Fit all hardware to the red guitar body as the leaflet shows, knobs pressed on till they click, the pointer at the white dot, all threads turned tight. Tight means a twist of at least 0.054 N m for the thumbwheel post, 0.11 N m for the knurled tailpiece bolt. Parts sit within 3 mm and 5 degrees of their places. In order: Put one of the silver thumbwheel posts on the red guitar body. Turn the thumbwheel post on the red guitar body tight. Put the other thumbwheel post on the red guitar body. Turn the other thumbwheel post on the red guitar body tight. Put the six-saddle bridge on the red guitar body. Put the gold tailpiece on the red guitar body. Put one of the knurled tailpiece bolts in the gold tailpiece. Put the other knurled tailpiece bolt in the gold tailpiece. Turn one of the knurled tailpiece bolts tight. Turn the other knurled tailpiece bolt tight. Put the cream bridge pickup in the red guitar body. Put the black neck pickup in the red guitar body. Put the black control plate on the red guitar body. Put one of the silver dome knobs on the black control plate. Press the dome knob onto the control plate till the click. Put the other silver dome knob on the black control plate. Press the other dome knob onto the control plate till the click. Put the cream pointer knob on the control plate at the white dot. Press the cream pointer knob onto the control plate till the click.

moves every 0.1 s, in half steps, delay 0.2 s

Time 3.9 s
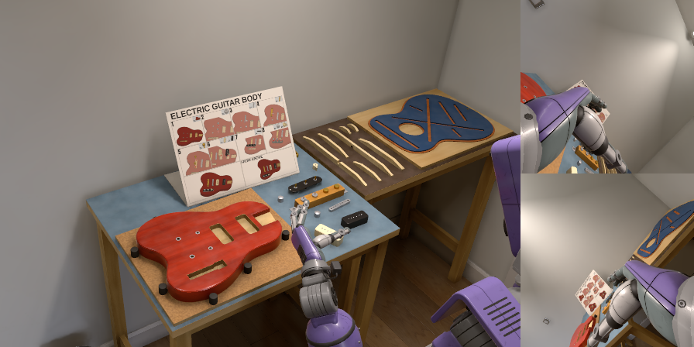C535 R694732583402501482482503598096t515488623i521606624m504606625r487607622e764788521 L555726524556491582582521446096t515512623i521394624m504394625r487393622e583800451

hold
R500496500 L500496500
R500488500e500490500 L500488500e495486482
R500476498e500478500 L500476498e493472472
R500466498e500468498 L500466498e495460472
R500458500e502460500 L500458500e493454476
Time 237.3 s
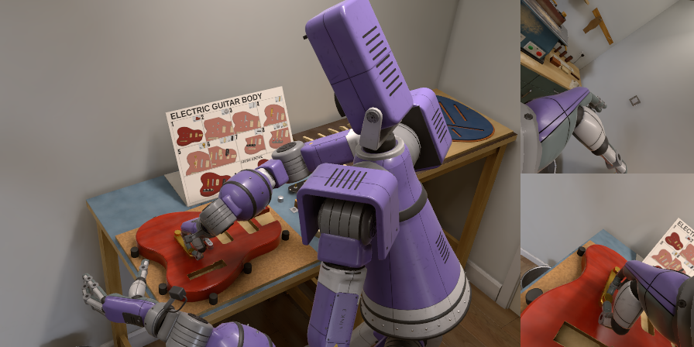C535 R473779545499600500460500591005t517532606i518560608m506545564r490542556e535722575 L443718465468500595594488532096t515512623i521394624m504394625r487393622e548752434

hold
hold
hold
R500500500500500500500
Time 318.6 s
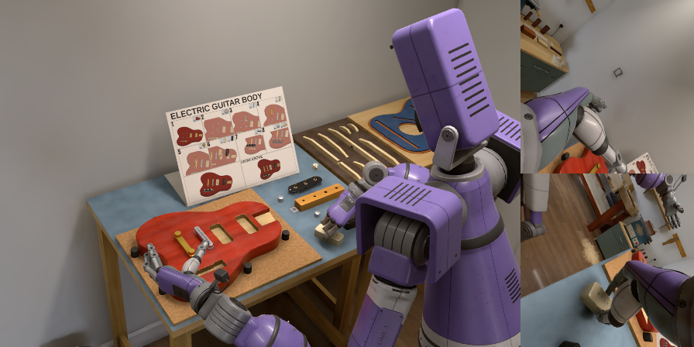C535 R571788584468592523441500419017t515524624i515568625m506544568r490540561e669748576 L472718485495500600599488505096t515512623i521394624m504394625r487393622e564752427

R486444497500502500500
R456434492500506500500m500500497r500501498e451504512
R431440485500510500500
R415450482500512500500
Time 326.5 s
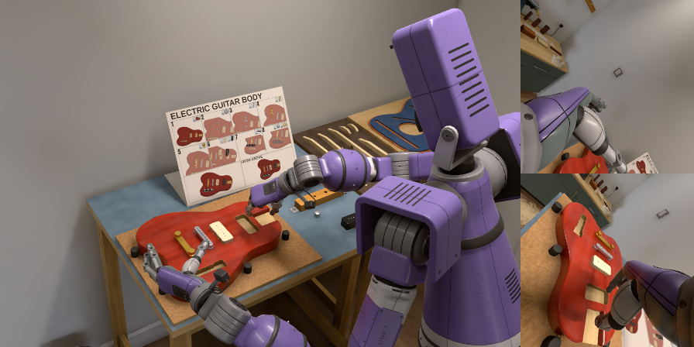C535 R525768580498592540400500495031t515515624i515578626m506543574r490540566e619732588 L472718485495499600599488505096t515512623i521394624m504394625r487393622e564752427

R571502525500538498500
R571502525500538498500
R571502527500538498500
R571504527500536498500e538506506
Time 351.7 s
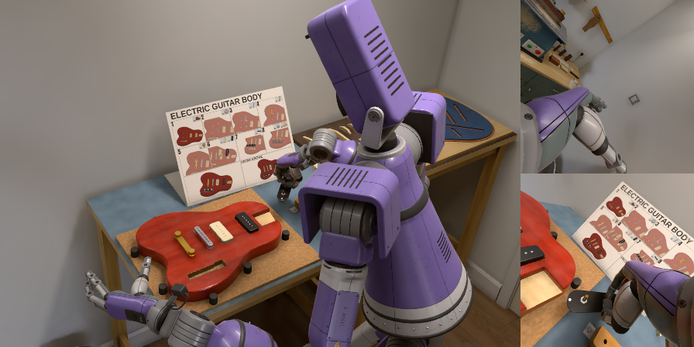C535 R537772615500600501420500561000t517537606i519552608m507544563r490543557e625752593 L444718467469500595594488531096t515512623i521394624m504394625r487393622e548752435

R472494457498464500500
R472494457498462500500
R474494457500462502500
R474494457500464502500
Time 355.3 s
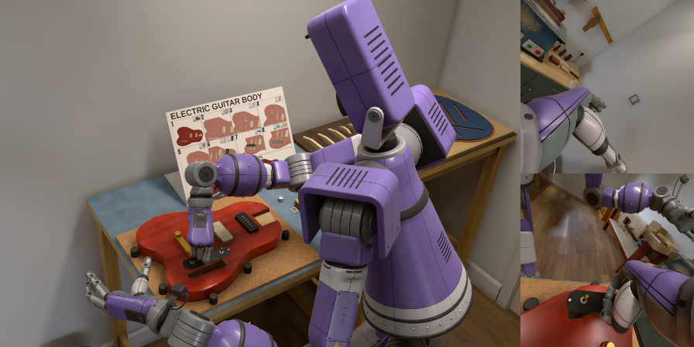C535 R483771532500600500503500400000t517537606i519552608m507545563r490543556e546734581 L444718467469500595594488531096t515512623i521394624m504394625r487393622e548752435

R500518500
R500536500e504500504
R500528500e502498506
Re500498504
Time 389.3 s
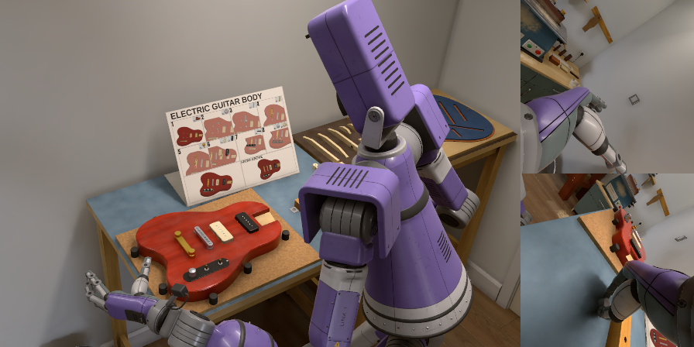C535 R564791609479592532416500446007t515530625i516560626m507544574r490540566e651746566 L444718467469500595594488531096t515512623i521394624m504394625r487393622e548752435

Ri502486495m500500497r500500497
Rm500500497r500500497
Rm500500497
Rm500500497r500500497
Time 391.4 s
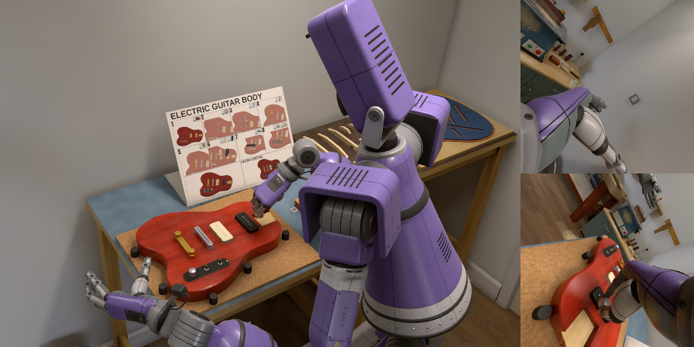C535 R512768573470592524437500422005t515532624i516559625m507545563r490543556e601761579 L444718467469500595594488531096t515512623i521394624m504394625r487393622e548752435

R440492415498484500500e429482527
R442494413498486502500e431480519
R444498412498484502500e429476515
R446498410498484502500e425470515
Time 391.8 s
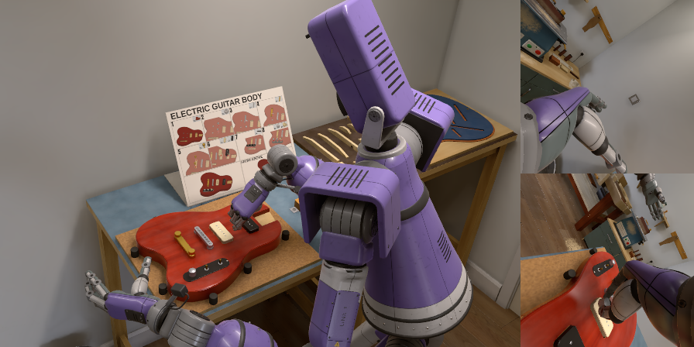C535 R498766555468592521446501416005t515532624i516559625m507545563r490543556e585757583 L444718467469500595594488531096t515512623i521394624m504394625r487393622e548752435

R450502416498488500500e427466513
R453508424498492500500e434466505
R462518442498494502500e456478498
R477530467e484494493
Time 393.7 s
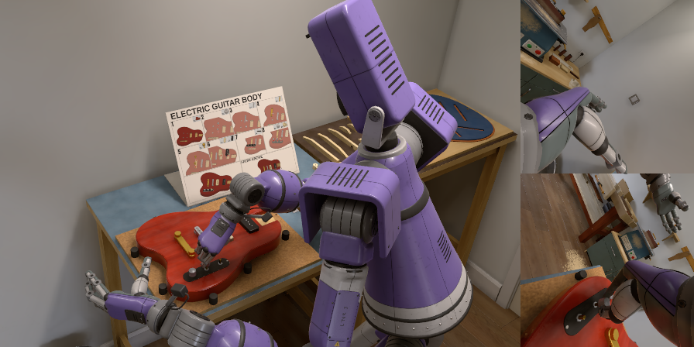C535 R484773532468593515455499411005t515532624i516559625m507545563r490543556e567750584 L444718467469500595594488531096t515512623i521394624m504394625r487393622e548752435

R500506500
R500506500
R500508500t502513496
R500510500
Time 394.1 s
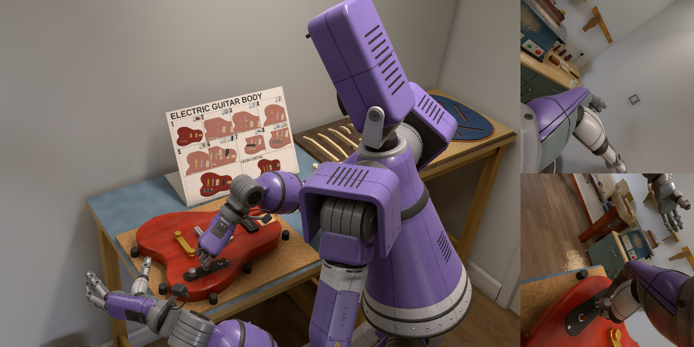C535 R484774532468593515455499411005t515532624i516559625m507545563r490543556e568750584 L444718467469500595594488531096t515512623i521394624m504394625r487393622e548752435

R500510500
R500508500
hold
hold
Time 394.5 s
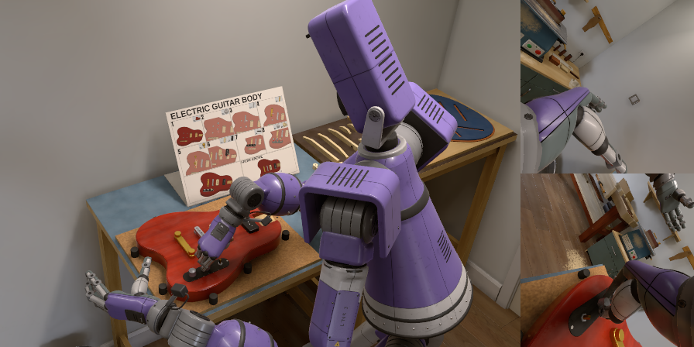C535 R483776532468593515455499411005t515531624i516559625m507545563r490543556e568750584 L444718467469500595594488531096t515512623i521394624m504394625r487393622e548752435

R500500500
hold
hold
hold
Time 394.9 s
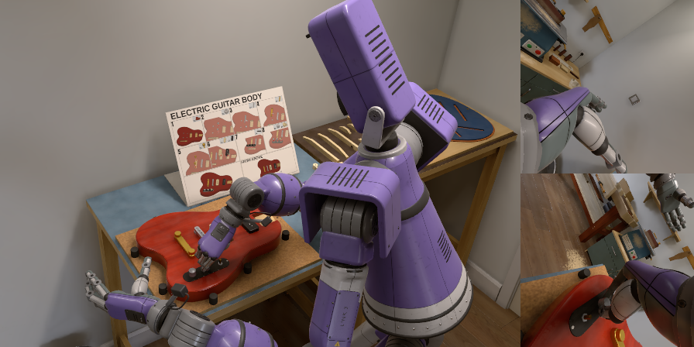C535 R484776532468593515455499411005t515531624i516559625m507545563r490543556e568750584 L444718467469500595594488531096t515512623i521394624m504394625r487393622e548752435

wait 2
Rt501507498i501493498
Rt500501500i500499500
Rt500499500i500501500
Rt500498500i500502500
Rt500498500i500502500
Rt500498500i499503500
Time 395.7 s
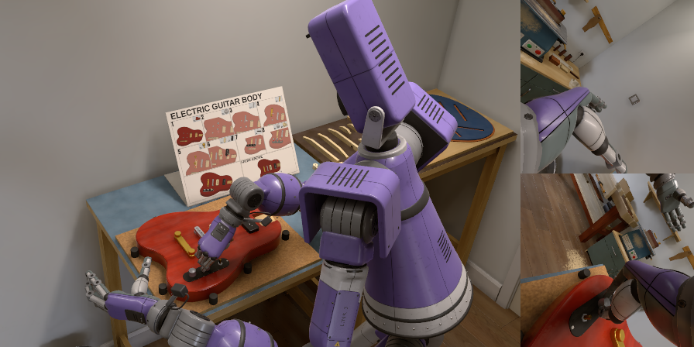C535 R484776532468593515455499411008t515529624i516560626m507545563r490543556e568750584 L444718467469500595594488531096t515512623i521394624m504394625r487393622e548752435

Rt500495500i499507500m500498503r500499504
Rt500496500m500499504r500498506
Rt500498500m499499508r500497507
Ri500502500r500499506
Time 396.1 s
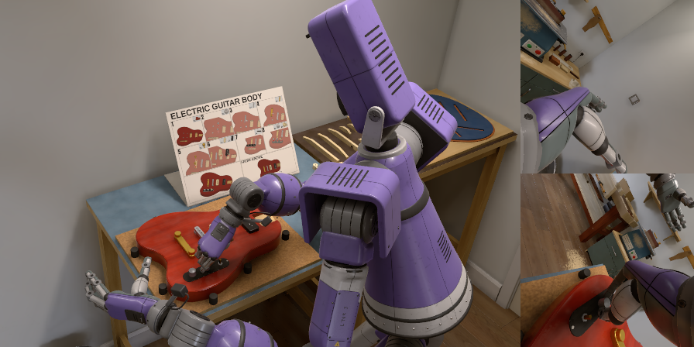C535 R484776532468593515455499411013t515526624i515565626m507544564r490542557e568750584 L444718467469500595594488531096t515512623i521394624m504394625r487393622e548752435

Rr500500504
Rm500500502r500500503
Rm500500502
Rm500500502r500500501
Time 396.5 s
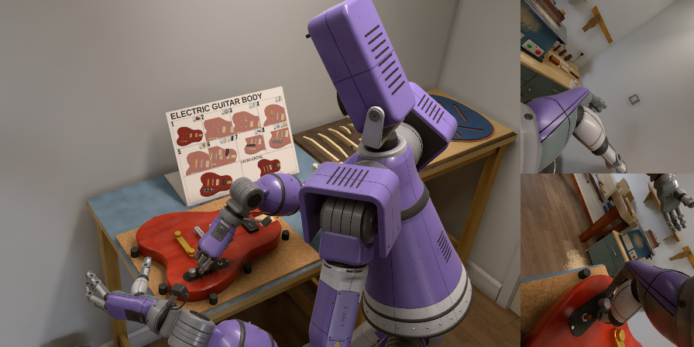C535 R484776532468593515455499411016t515525624i515569626m506543571r490540565e568750584 L444718467469500595594488531096t515512623i521394624m504394625r487393622e548752435

Rm500500502
R500490500m500500502
R500474500
R504468506506502498500
R509474518514506495500
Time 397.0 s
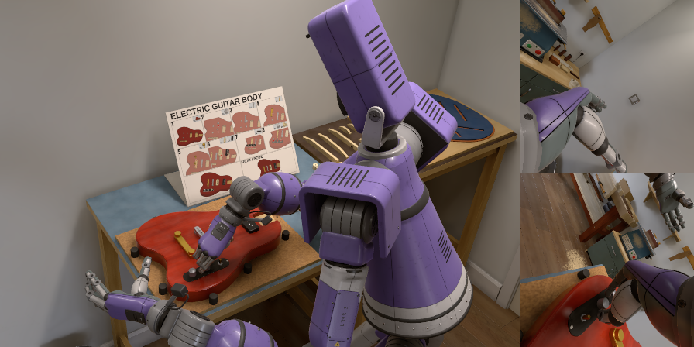C535 R484774532468593515455499411016t515525624i515569626m506543574r490540566e567750584 L444718467469500595594488531096t515512623i521394624m504394625r487393622e548752435

R513488523516508491500
R511500518514506493500
R508506510508504494500
hold
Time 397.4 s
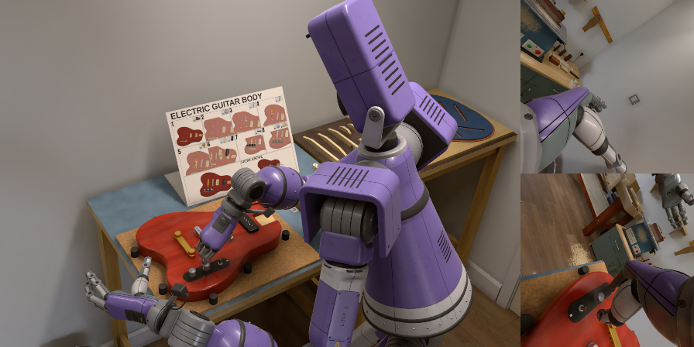C535 R486771536473593526451511413016t515525624i515569626m506543574r490540566e565748585 L444718467469500595594488531096t515512623i521394624m504394625r487393622e548752435

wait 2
R500504500
R500510500
R500514500
R500516502
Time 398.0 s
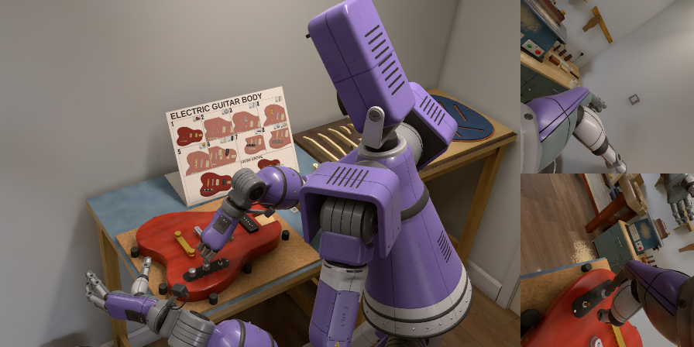C535 R486771537474593527451511414015t515525624i515568625m506543574r490540566e565748585 L444718467469500595594488531096t515512623i521394624m504394625r487393622e548752435

R502518504502500498500
R502518504
R502518504i500503501
R502520504i500504501
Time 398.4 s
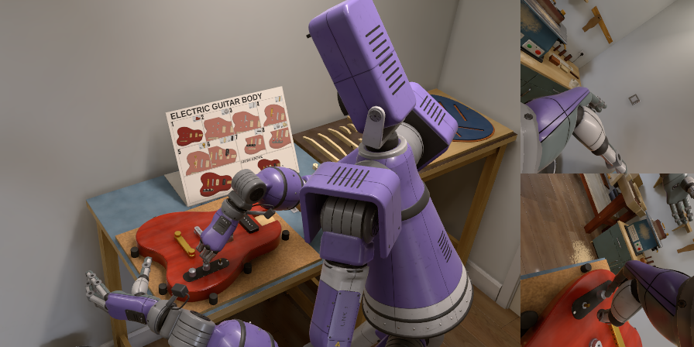C535 R486772536473593527451511414014t515525624i515566625m506543574r490540566e565748585 L444718467469500595594488531096t515512623i521394624m504394625r487393622e548752435

hold
Ri500505501
hold
Ri500506502
hold
Ri500507502
hold
R502496508502500498500t500499500i501510502
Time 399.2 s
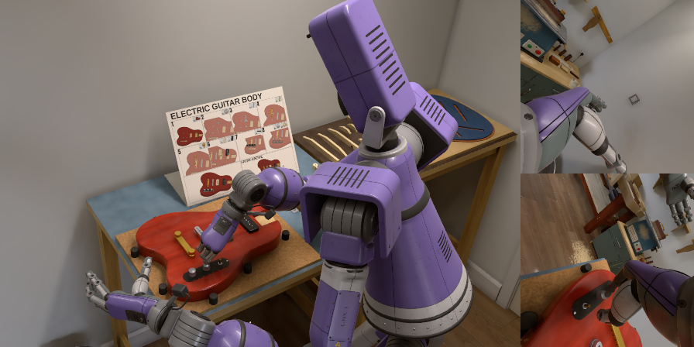C535 R486772536473593526451510413014t515525624i515566625m506543574r490540566e566748585 L444718467469500595594488531096t515512623i521394624m504394625r487393622e548752435

R511490522502500496500
R522486543502504498500
R537484568502510500500i499497499
R549486582500518500500i499495499
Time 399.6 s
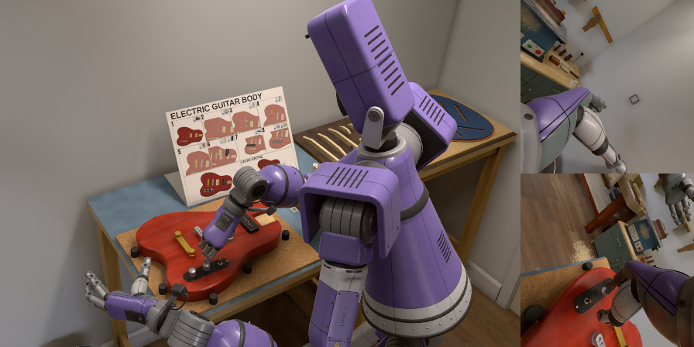C535 R490769543474593528449511415020t515524624i516576627m506543574r490540566e567748589 L444718467469499595594488531096t515512623i521394624m504394625r487393622e548752435

R550490586500524500500i499495499
R550494588500528502500
R548496586500528502500
R550498588500528502500
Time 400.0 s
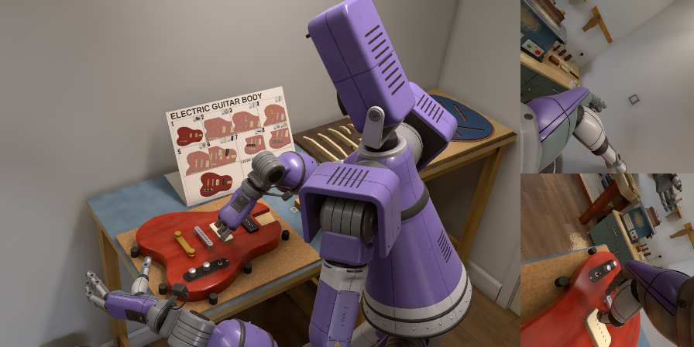C535 R501767562478592532434510425018t515524624i515571626m506543574r490540566e582748599 L444718467469499595594488531096t515512623i521394624m504394625r487393622e548752435

R550498588500528502500
R550500590502528502500
R550500588502526502500
R550500588500526502500e579478525
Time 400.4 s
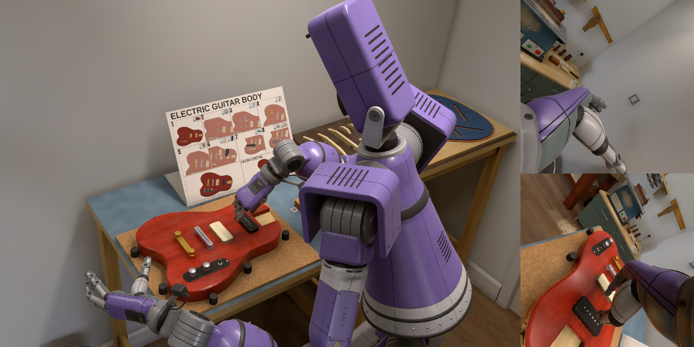C535 R511767579483592535421509439018t515524624i515571626m506543574r490540566e599746608 L444718467469499595594488531096t515512623i521394624m504394625r487393622e548752435

R550502590500528502500e579474521
R552504590502528502500
R550502588502528502500
R550504590502528502500
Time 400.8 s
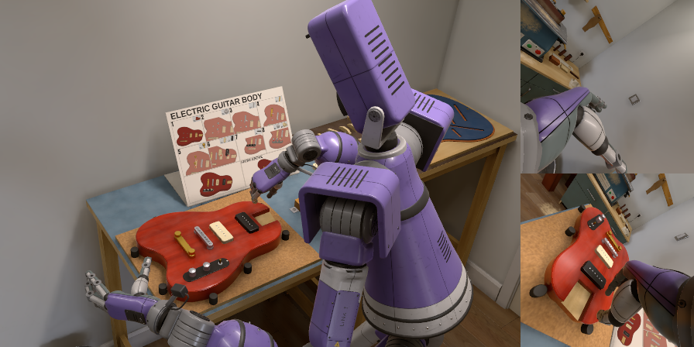C535 R524767601489592539409507458018t515524624i515571626m506543574r490540566e617739614 L444718467469499595594488531096t515512623i521394624m504394625r487393622e548752435

R550504590502528502500
R550504588502528502500
R550506588502528502500e556462500
R550508590502526502500e550470492
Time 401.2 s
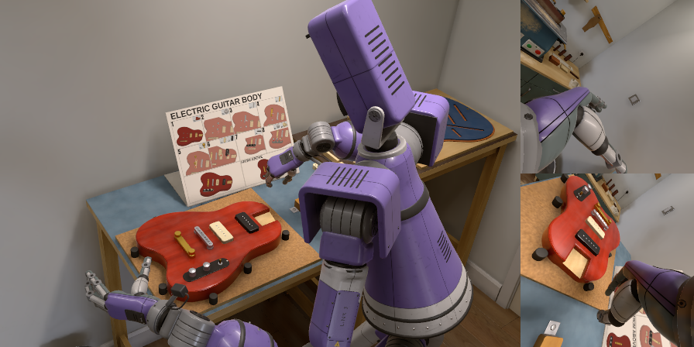C535 R535767619495591540403505476018t515524624i515571626m506543574r490540566e633729617 L444718467469499595594488531096t515512623i521394624m504394625r487393622e548752435

R550508588502526502500
R550508590502528502500
R550510590502528500500
R550512590504528500500
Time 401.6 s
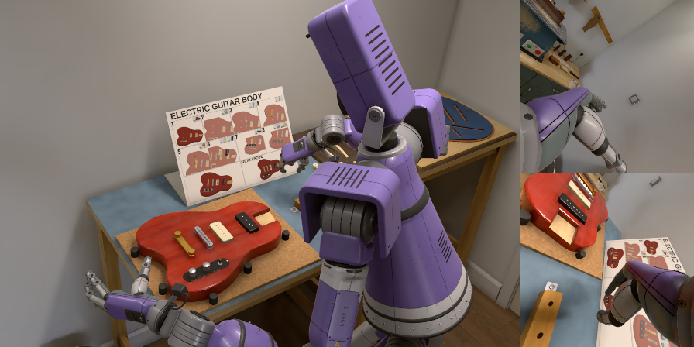C535 R546769638502591541400504496018t515524624i515571626m506543574r490540566e643723615 L444718467469500595594488531096t515512623i521394624m504394625r487393622e548752435

R550512590504528502500
R550514588502526502500
R550518588502524502500
R547522582502520500500
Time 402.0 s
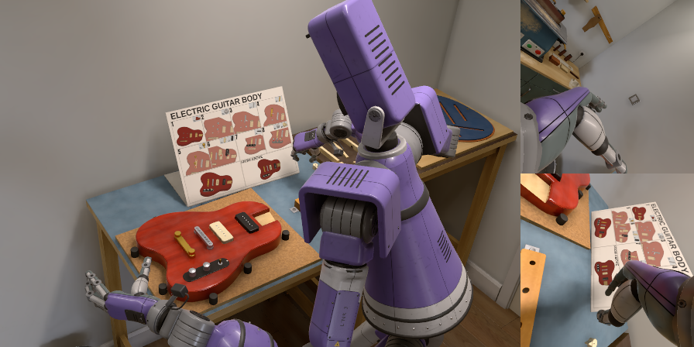C535 R558772658509591541401502517018t515524624i515571626m506543574r490540566e647722612 L444718467469499595594488531096t515512623i521394624m504394625r487393622e548752435

R541524574502516500500
R532528555
R521532535502504500500
R511528516
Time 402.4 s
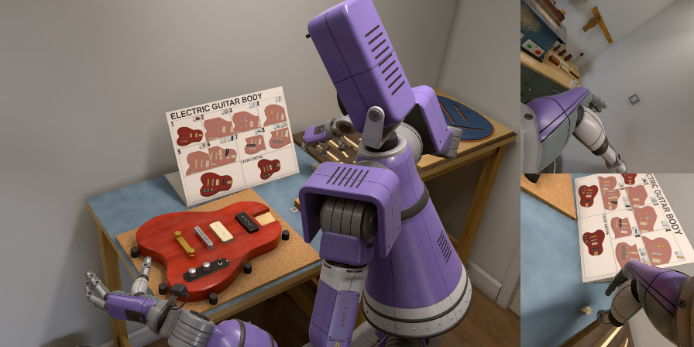C535 R568778674513590541404502528018t515524624i515571626m506543574r490540566e648722612 L444718467469500595594488531096t515512623i521394624m504394625r487393622e548752435

hold
R500504500
R500500500
hold
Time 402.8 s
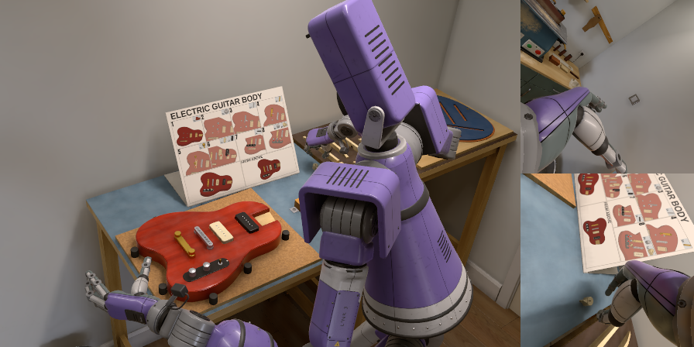C535 R568780676514590541404501529018t515524624i515571626m506543574r490540566e647723612 L444718467469500595594488531096t515512623i521394624m504394625r487393622e548752435

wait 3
R498514498
R494530496498498502500
R494538498
R496538498500500502500
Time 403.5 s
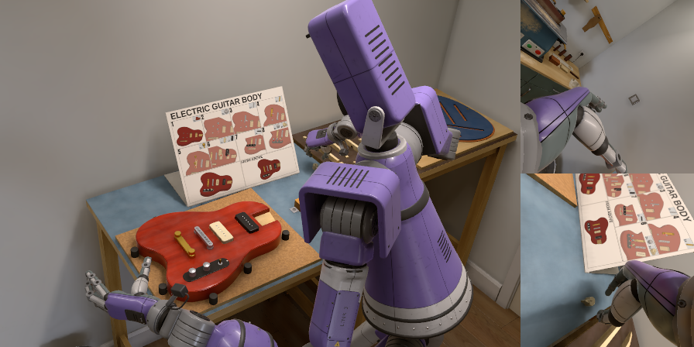C535 R568784675513590541404501528018t515524624i515571626m506543574r490540566e646724611 L444718467469500595594488531096t515512623i521394624m504394625r487393622e548752435

R498532498500500502500
R500524498
R500514500
hold
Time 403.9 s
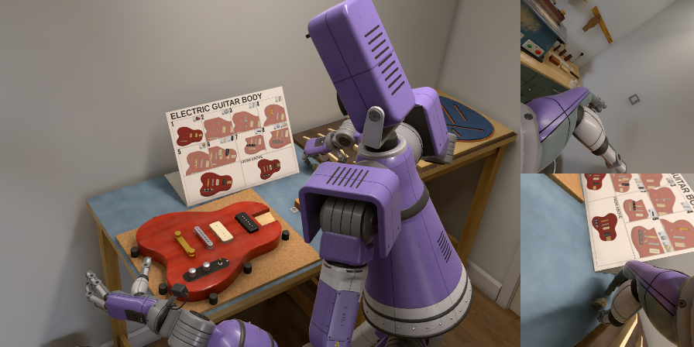C535 R567791675512591540404500528018t515524624i515571626m506543574r490540566e645728610 L444718467469500595594488531096t515512623i521394624m504394625r487393622e548752435

R500500500
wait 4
Rt500504500i500494500
hold
Rt500504500i500493500
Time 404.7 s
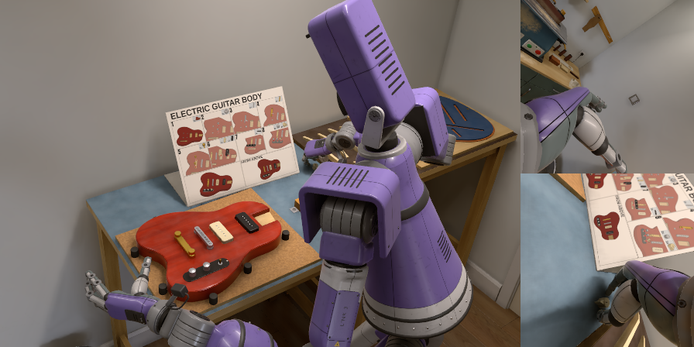C535 R567791675512591540404500528017t515525624i515570626m506543574r490540566e644728610 L444718467469500595594488531096t515512623i521394624m504394625r487393622e548752435

Rt500504500i500493500
Ri501493500
Rt500504500i501493499
Rt500504500i501493499
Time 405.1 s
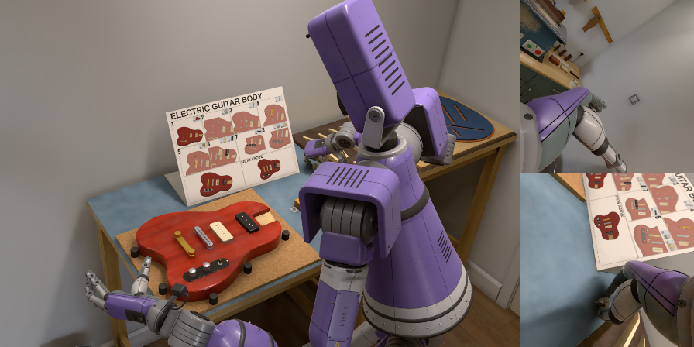C535 R567791675512591540404500528007t515530624i516560626m506543574r490540566e644728610 L444718467469500595594488531096t515512623i521394624m504394625r487393622e548752435

Rt501504499
Rt501510497i502489496m500500497r500500498
Rt502517494i503483493r500500497
Rm500500497
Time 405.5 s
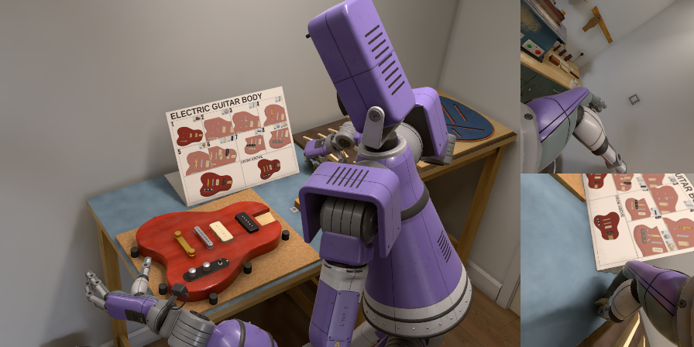C535 R567791675512591540404500528005t515530624i516558626m506543574r490540566e644728610 L444718467469500595594488531096t515512623i521394624m504394625r487393622e548752435

Rt502518494i503483493m500500497r500500497
Rm500500497r500500497
Rm500500497
Rm500500497r500500497
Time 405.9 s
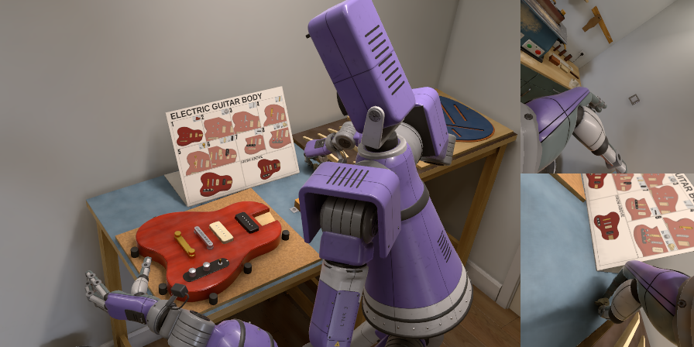C535 R567791675512591540404500528004t515531624i517557626m506543569r490540561e644728610 L444718467469500595594488531096t515512623i521394624m504394625r487393622e548752435

R498488496
R495466488t502517495m500500497r500501497
R485452469500494500500
R472452443500484500500m500500497r500501498
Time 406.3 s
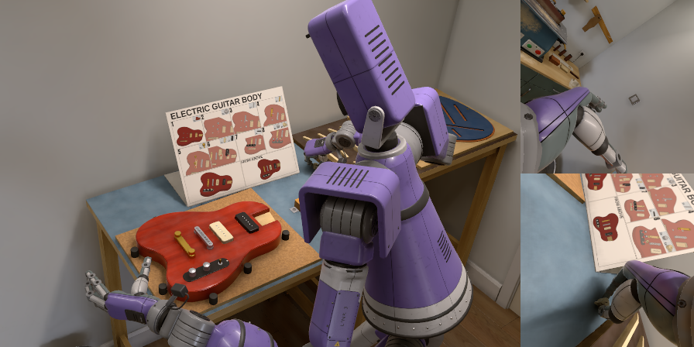C535 R566786673511591541404500527004t515531624i517557625m506544566r490541558e645727610 L444718467469500595594488531096t515512623i521394624m504394625r487393622e548752435

R463458426500474500500
R459468422500468500500
R459476422498466500500i502483494m500501499r500501499
R461480422498464500500
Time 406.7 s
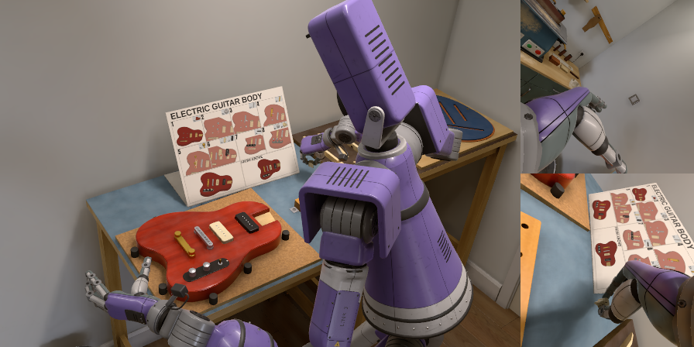C535 R559779659504591542401500510004t515531624i517557625m506544564r490541557e649723611 L444718467469499595594488531096t515512623i521394624m504394625r487393622e548752435

R461482420500464500500
R459484420500464500500
R457484420498464500500e483484523
R459486420498464500500
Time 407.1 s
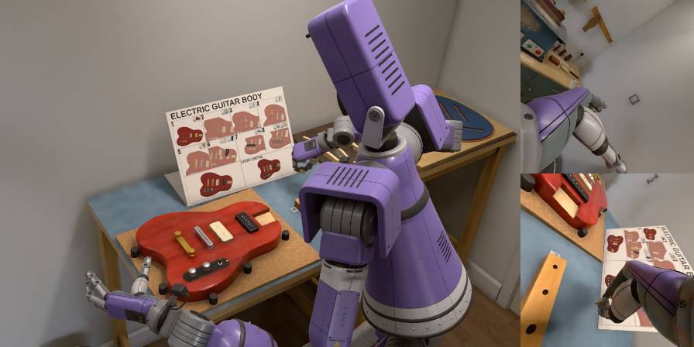C535 R550774642493590542401500483004t515532624i517558626m506544563r490542556e648718614 L444718467469500595594488531096t515512623i521394624m504394625r487393622e548752435

R459486422500464500500
R459488420500464500500
R459490420498464500500
R459490420498464500500e459516514
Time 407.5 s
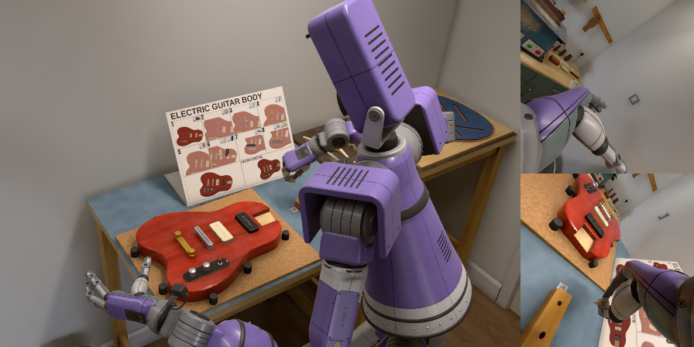C535 R540771624483590539409501458004t515532624i517558626m506544563r490542556e642715620 L444718467469500595594488531096t515512623i521394624m504394625r487393622e548752435

R459490422498464500500e456532506
R457490418498464500500
R457492420498464500500
R457492420500464502500
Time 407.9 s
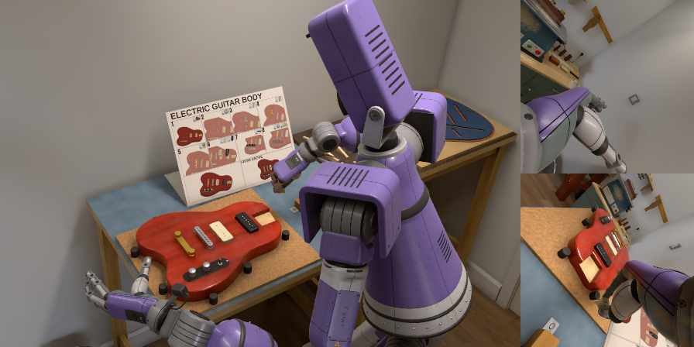C535 R530769606473591532424501435004t515532624i517558626m506544563r490542556e632721622 L444718467469500595594488531096t515512623i521394624m504394625r487393622e548752435

R457494422500464502500
R457494422498464500500t503517495i502482493r500501500
R459494422498466500500
R459496420500466500500
